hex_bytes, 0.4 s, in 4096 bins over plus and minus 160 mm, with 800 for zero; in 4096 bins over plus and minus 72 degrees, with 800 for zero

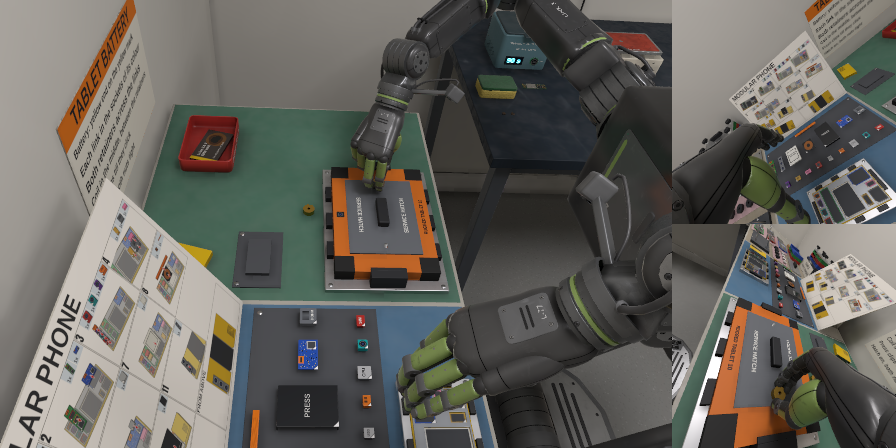R 125 668 752, 0 100 -1, -43 0 -90, 12, tips 15 31 124, 23 59 126, 6 57 125, -10 42 56, -22 42 51. L 158 462 244, 0 100 0, 100 0 3, 96, tips 15 12 123, 21 -106 124, 4 -106 125, -13 -107 122, -28 -104 102. Base. Camera 710, 5 73 69, 100 -7 0

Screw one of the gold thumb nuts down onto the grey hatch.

7FF7FA80880C804AF7FFF7F17A183480F8308197FC8328237FB8097F2800800800800800800800800800000800800800800800800800800800800800800800800800800800800
